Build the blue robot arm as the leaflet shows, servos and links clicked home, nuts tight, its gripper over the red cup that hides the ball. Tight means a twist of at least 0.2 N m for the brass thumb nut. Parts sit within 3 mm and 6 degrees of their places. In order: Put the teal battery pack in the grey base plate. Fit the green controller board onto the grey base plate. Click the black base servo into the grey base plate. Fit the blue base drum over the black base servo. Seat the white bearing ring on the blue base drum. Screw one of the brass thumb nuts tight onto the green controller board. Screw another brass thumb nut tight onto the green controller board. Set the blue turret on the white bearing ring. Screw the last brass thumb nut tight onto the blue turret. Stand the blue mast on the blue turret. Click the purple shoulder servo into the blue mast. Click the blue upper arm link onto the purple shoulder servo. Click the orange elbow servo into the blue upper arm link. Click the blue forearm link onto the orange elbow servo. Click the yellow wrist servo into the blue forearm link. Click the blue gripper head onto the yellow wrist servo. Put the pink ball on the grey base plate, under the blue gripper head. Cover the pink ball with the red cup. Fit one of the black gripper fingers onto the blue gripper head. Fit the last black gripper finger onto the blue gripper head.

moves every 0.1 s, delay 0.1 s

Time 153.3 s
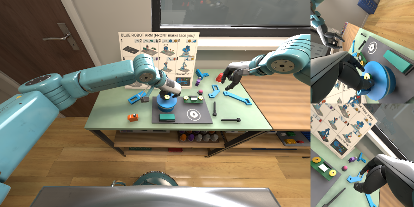C554 R581583337500600500500500600017t515524624i516570625m506544574e630544258 L514597333500594534400500500019t517478625i515431626m506457569e421557298

L495500469t498499500m500500502e488500496
L515501474i501508499m500500502
L527500494
L521500517t501500500m500500502
L504500530i500500499
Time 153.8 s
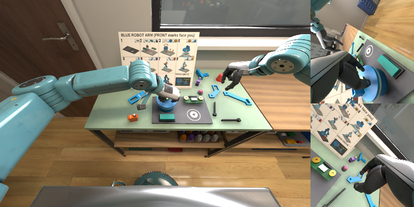C554 R581584338500600500500500600017t515524624i516570625m506544574e629544258 L518598326500594534400500500017t515476625i515431626m506457572e425558299

L483500525i500499500
L472502512
L480502485t494495499
L496499468t498498500i500501500
L515500474
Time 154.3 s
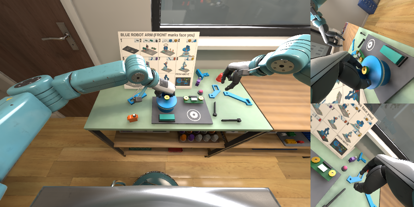C554 R581584337500600500500500600017t515524624i516570625m506544574e629544258 L511598329501594534400500500020t514476624i514423626m506457574e418558297

L527500494t501501500i501506499
L521501517i500502500m500500501
L504500531
L483499525t497499500e489493499
L472501512t492496500i500499500
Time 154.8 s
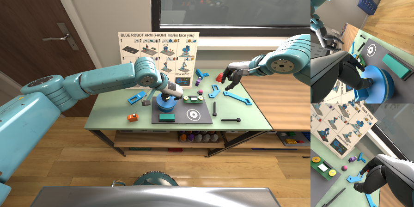C554 R581583338500600500500500600017t515524624i516570625m506544574e630544259 L517598332499594534400499500022t524481625i515431626m506457574e424557300

L480502486t494495499
L495500469t498498500
L515500474t499500500i501507499
L527500494i500506499
L521501517i500502500
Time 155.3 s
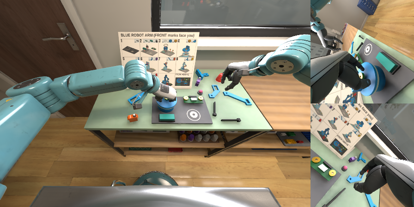C554 R581583338500600500500500600017t515524624i516570625m506544574e630544259 L515598325500594534400500500017t515475625i515430625m506457574e423558299

L504500531
L483499525
L472502512t491496500
L480502485t494495499
L495499469t498498500
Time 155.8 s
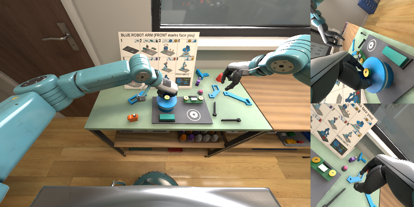C554 R581584337500600500500500600017t515524624i516570625m506544574e629544258 L511598332500594534400500500019t516477625i514428626m506457574e418558297

L515500474e509500503
L527500494t501500500i501506499
L522500517i500502500
L504500530i500500499
L483500525i500499500
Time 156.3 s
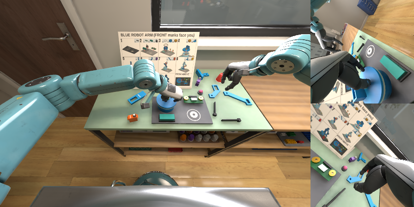C554 R581583338500600500500500600017t515524624i516570625m506544574e629544259 L519598328500594533400500500019t523478625i515431626m506457574e425557300

L471502512t492497500
L480502486t493496499
L495499469t498499500
L515501474i501508499
L527500494
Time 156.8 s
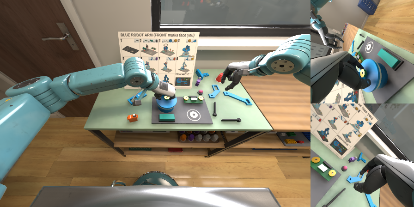C554 R581583338500600500500500600017t515524624i516570625m506544574e629544259 L512598326500594534400500500018t515476624i515428626m506457574e419559298

L521500518i500502500
L507500531
L498500526i500499500
L499502517t492495499
Lt491490498e500497501
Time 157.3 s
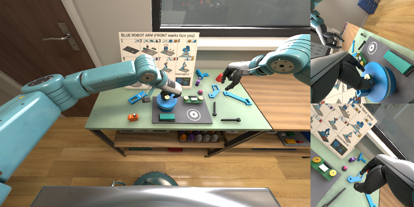C554 R581583338500600500500500600017t515524624i516570625m506544574e630544259 L518598334499594534400500500023t519482625i515431625m506457574e426558300

L502499499t495491498
Lt496492498
L499499499t497492499
L486499499
L474499495500501500500t498492499
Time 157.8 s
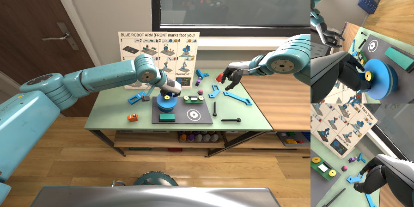C554 R581583337500600500500500600017t515524624i516570625m506544574e629544258 L517598333500594534400500500018t514476624i515430625m506457574e423557299

L479499481
L495500469500500500500t502501500
L515501475t503504501i501508499
L527500494t503505501i501506499
L522501517i500502500
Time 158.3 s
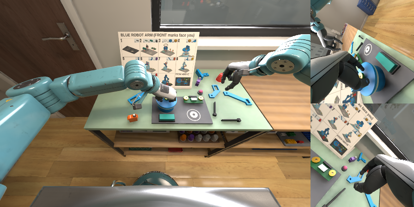C554 R581583338500600500500500600017t515524624i516570625m506544574e630544259 L515598325500594534400500501014t514473624i515430625m506457574e423558299

L505500531
L483499525
L471502513t488499500
L479503487t490496499
L495499469t498499500e487500496
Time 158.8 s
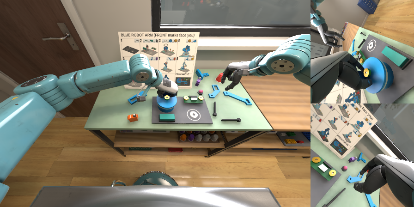C554 R581584337500600500500500600017t515524624i516570625m506544574e629544258 L512598332500594534400500500019t516477625i515428626m506457574e418558297

L515500474
L527500494i501506499
L521501517t501500500i500501500
L505500530
L491499525501497499500
